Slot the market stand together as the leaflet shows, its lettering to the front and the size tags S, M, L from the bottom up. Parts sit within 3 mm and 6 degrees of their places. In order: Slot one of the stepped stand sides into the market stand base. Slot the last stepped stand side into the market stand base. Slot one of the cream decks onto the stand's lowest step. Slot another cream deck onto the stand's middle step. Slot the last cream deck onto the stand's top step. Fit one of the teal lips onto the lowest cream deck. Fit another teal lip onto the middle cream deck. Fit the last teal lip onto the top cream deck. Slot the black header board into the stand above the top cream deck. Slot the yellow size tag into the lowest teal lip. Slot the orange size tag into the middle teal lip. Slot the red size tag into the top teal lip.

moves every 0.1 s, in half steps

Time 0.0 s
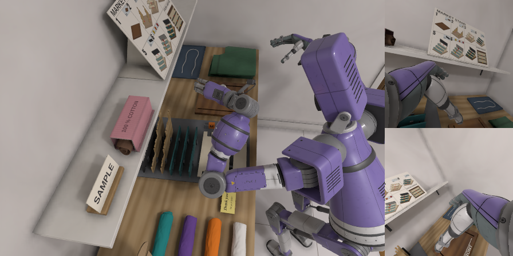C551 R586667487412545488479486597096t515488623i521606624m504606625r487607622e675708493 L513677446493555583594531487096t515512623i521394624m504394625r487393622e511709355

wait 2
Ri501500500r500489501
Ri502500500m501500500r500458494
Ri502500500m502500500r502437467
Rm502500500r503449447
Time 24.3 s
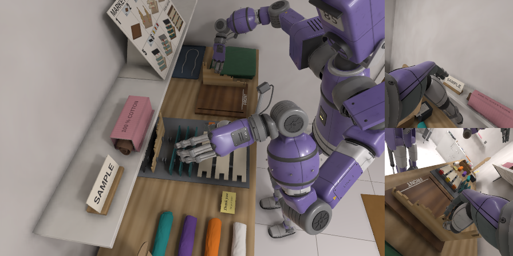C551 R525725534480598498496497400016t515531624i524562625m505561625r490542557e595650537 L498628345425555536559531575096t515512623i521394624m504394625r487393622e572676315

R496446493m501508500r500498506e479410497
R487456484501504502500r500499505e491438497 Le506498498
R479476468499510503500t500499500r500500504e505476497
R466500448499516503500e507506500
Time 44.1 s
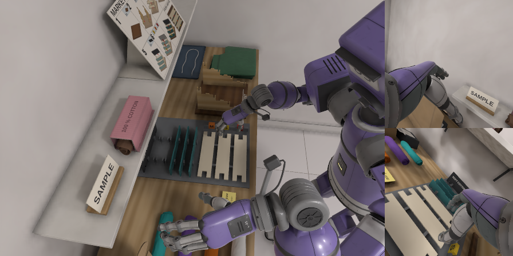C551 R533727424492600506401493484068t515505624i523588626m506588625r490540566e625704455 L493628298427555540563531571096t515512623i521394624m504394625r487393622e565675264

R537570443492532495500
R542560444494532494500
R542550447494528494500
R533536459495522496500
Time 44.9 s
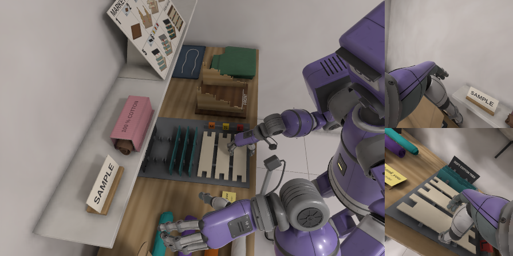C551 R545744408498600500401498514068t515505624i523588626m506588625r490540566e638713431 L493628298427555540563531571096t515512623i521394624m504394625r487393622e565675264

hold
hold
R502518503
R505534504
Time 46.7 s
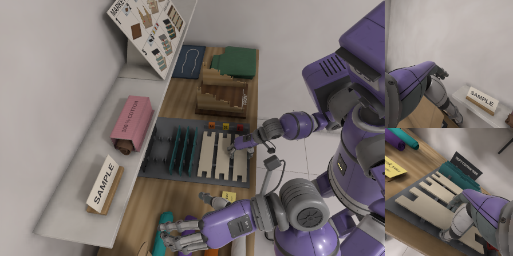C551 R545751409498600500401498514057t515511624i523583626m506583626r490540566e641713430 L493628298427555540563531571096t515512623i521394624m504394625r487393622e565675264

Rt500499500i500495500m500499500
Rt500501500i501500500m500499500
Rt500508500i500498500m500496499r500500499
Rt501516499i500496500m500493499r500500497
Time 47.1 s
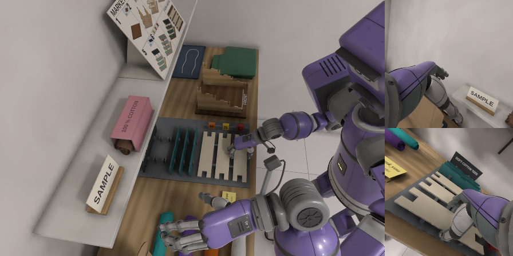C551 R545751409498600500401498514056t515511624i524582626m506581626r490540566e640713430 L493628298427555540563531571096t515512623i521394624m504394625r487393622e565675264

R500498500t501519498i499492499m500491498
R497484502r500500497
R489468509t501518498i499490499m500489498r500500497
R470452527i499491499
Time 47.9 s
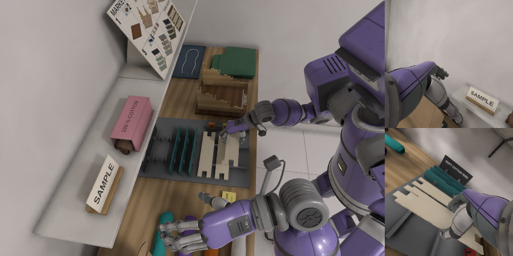C551 R536736423498600501401498515053t515513624i523581625m506580625r490541559e629712441 L493628297427555540563531571096t515512623i521394624m504394625r487393622e565675264

R510460601502500499500
R529468603503502501500r500501498
R540476605503502501500
R545486599
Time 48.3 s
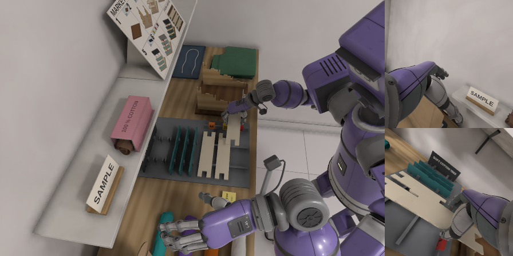C551 R540729445498600502401498516053t515513624i523581625m507581625r490542556e636704451 L493628298427555540563531571096t515512623i521394624m504394625r487393622e565675264

R548490603
R548496603503502498500
R546502604
R541510604
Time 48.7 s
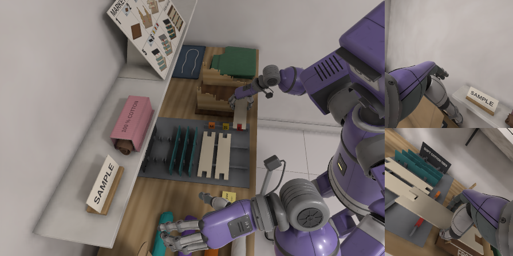C551 R550728466499600503401499516053t515513624i523581625m507581625r490542556e647695454 L493628297427555540563531571096t515512623i521394624m504394625r487393622e565675264

R535514606503502501500
R525520608
R513524608
R498530604
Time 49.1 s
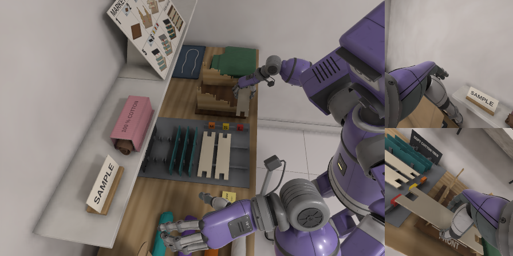C551 R556732489499600504401498517053t515513624i523581625m507581625r490542556e649690458 L493628297427555540563531571096t515512623i521394624m504394625r487393622e565675264

R487532594504502499500
R484528570
R484520546
R490510521
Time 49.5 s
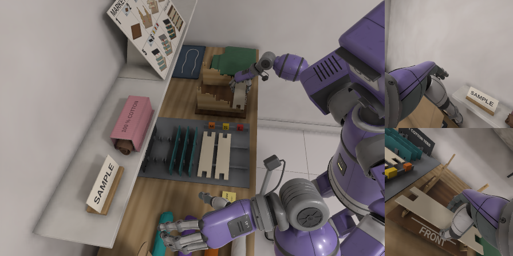C551 R553738504499600505402498517053t515513624i523581625m507581625r490542556e642689463 L493628298427555540563531571096t515512623i521394624m504394625r487393622e565675264

hold
hold
R499500498
hold
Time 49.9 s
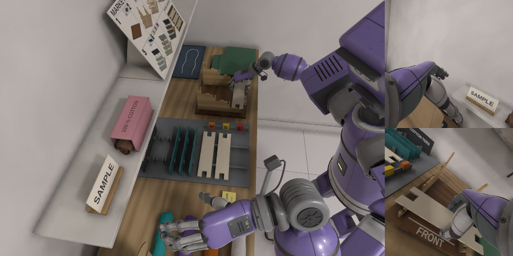C551 R552738505499600506402498518053t515513624i523581625m507581625r490542556e641689464 L493628298427555540563531571096t515512623i521394624m504394625r487393622e565675264

hold
hold
R493502500500498500500
R486504500500496500500
R487508499
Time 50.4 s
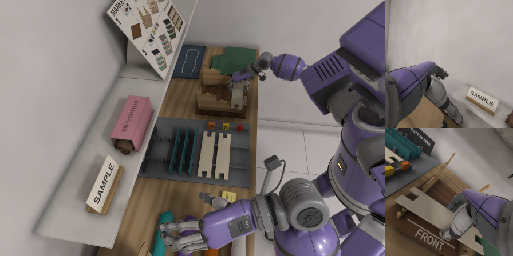C551 R551739505499600506401498516053t515513624i523581625m507581625r490542556e640689464 L493628298427555540563531571096t515512623i521394624m504394625r487393622e565675264

R493514500
R498514497
R499512496
R499508496
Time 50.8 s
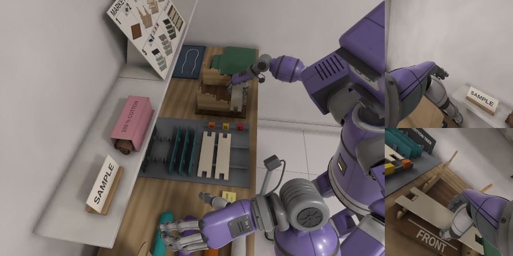C551 R550741504499600506401498516053t515513624i523581625m507581625r490542556e639690464 L493628298427555540563531571096t515512623i521394624m504394625r487393622e565675264

R499506496
R498504497496500501500
R500506500494500502500
R501506502494500502500
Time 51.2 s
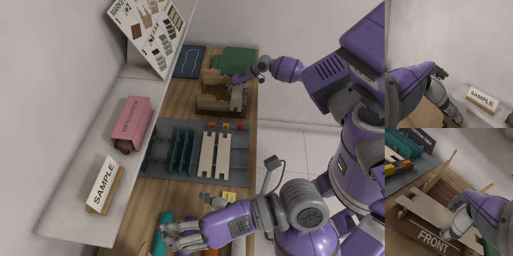C551 R550743504498600503401498516053t515513624i523580625m507580625r490542556e638691464 L493628297427555540563531571096t515512623i521394624m504394625r487393622e565675264

R501508502496500501500
R499504503497500499500
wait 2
Rt500509499i500496500m500495499
Rt500501500i500500501m500499500
R500500500t500499500i500501500m500501500
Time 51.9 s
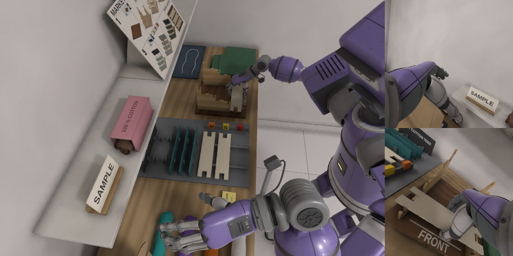C551 R550743504498600501401498516056t515510624i523582626m507582625r490542556e638691464 L493628297427555540563531571096t515512623i521394624m504394625r487393622e565675264

Rt500499500i500502500m500502500
Rt500498500i500502499m500502500
R500498500t500498500i500503500m500503500
R500486500t500494500i500506500m500506500r500499504
R498470494t500496500i500505500r500499505
R496460476r500500506
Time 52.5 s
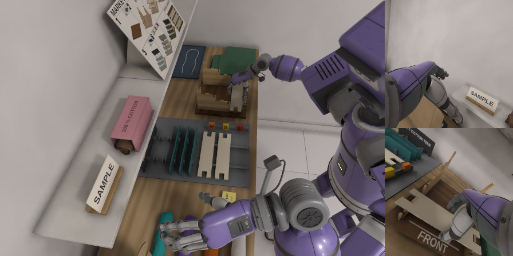C551 R550740504498600501401498516067t515506624i524588625m507587625r490541559e638690464 L493628298427555540563531571096t515512623i521394624m504394625r487393622e565675264

R492458455r500499506
R489454431r500499505
R484452417
R481460405498498501500e506512487
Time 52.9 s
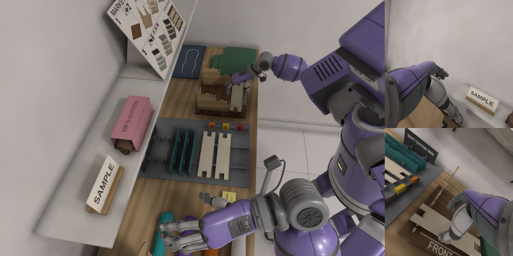C551 R548731491498600502401498516068t515505624i524588625m507588625r490540565e642689463 L493628298427555540563531571096t515512623i521394624m504394625r487393622e565675264

R477476398
R474496398
R472514399
R472526401
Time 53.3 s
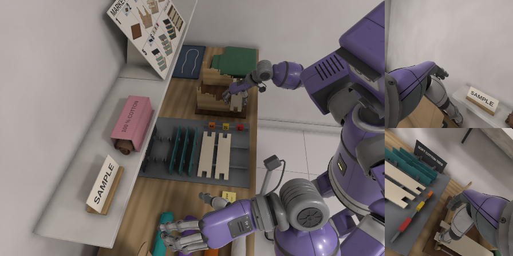C551 R542729470498600501401498515068t515505624i524588625m507588625r490540566e640694460 L493628298427555540563531571096t515512623i521394624m504394625r487393622e565675264

R470532403
R470534403
R472534401499498498500
R472530401
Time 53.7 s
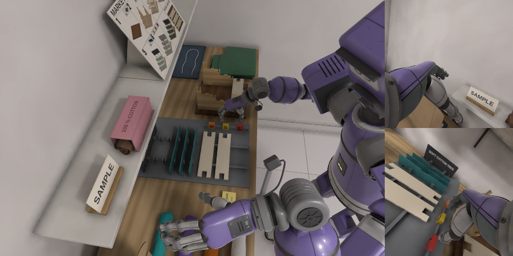C551 R536736449498600501401498515068t515505624i524588625m507588625r490540566e634702455 L493628298427555540563531571096t515512623i521394624m504394625r487393622e565675264

R471528400498498501500
R471524400
R472524399
R474518405
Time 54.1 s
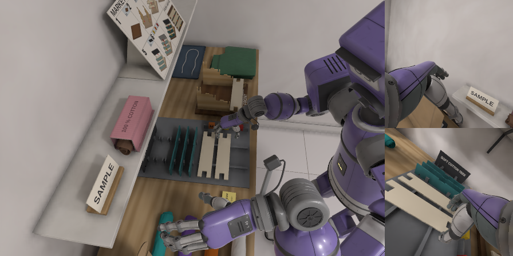C551 R530741428498600501401498514068t515505624i524588625m507588625r490540566e626711445 L493628298427555540563531571096t515512623i521394624m504394625r487393622e565675264

R476516408
R481510431
R488506453
R495502477500498500500
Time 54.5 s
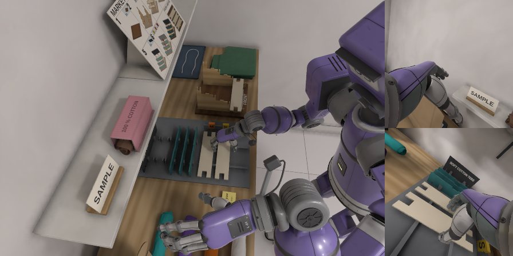C551 R526743413498600501401498514068t515505624i524588625m507588625r490540566e619716435 L493628297427555540563531571096t515512623i521394624m504394625r487393622e565675264

hold
hold
hold
hold
R503514501
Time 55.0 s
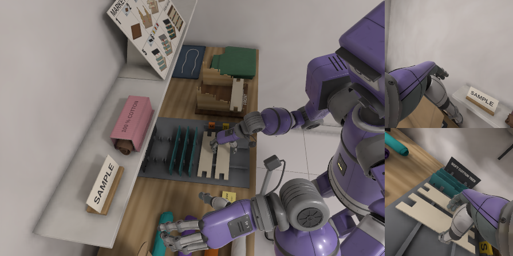C551 R526744412498600501401498513068t515505624i524588625m507588625r490540566e619717435 L493628298427555540563531571096t515512623i521394624m504394625r487393622e565675264

R506530501
R506536501
R503530501
R502518499
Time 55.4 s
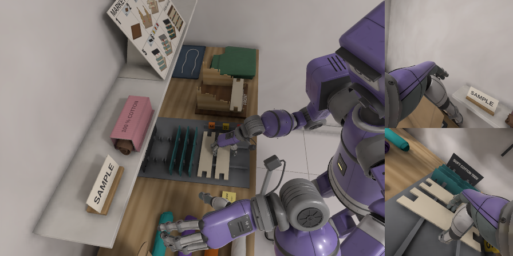C551 R527750412498600501401498513068t515505624i524588625m507588625r490540566e621716434 L493628298427555540563531571096t515512623i521394624m504394625r487393622e565675264

hold
hold
hold
R498500501t500506500i500495500m500495500
R496502501
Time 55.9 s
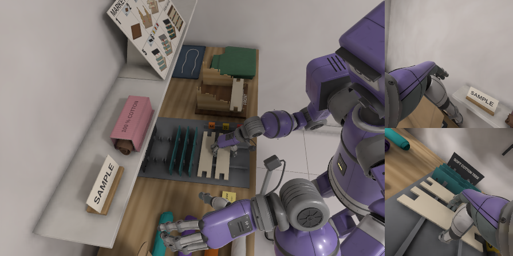C551 R527751412498600501401498513063t515508624i524586625m507586625r490540566e622716434 L493628298427555540563531571096t515512623i521394624m504394625r487393622e565675264

R494502502i500495500m500495500
R496500501t500505500i500495500m500495500
Rt500504500i500495500m500495500
Rt500499500i500495500m500495500
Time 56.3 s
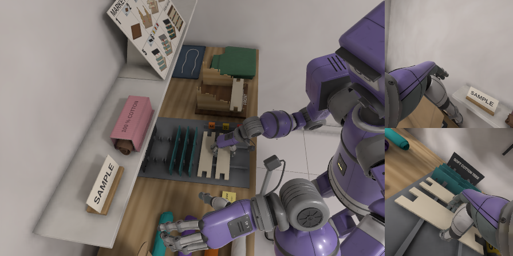C551 R526751412498600501401498513056t515511624i524581625m507581626r490540566e621717434 L493628298427555540563531571096t515512623i521394624m504394625r487393622e565675264

Rt500504500i500499500m500499499
Rt501512499i500497500m500497499r500500498
Rt501520498i499494500m499494499r500500497
R500498500m499492499
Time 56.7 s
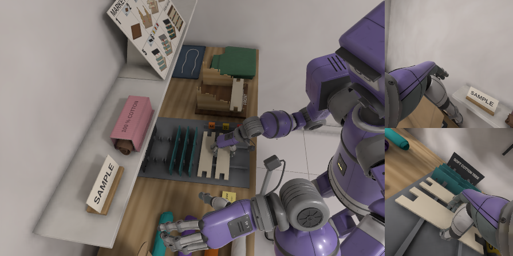C551 R526751412498600501401498513054t515513624i523582626m506582625r490540563e621717434 L493628298427555540563531571096t515512623i521394624m504394625r487393622e565675264

R499482503t501518498i499490499m500490498r500500497
R499464510i500489499r500500497
R499448532m500490498
R498440556r500500497
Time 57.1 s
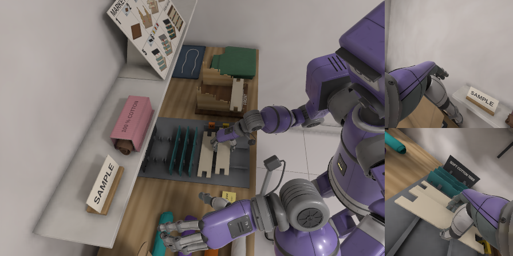C551 R526743417498600501401498513053t515513624i524581626m507581625r490540560e620716437 L493628297427555540563531571096t515512623i521394624m504394625r487393622e565675264

R501440578
R507446588
R512452595502502499500i499491499r500501498
R515460597
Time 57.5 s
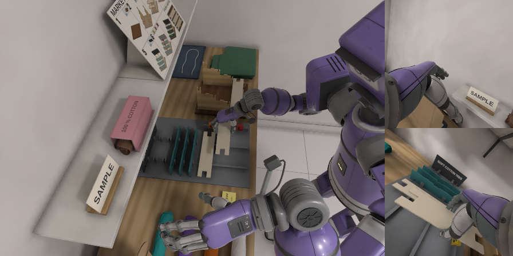C551 R527732435498600501401498514053t515513624i524581626m507581625r490541558e620710448 L493628298427555540563531571096t515512623i521394624m504394625r487393622e565675264

R519464600
R524470599502500499500r500501499
R525476601e532470527
R524480603503502501500
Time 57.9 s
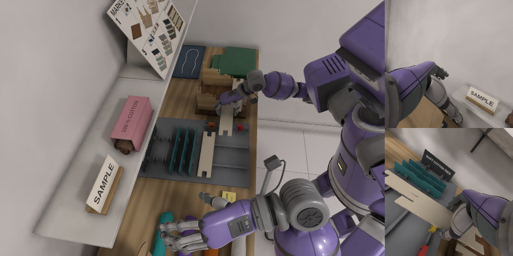C551 R532726456498600501401498514053t515513624i524581626m506581625r490542556e627702457 L493628298427555540563531571096t515512623i521394624m504394625r487393622e565675264

R525486605503502501500r499501499
R523490605504502499500
R519494607
R512500607
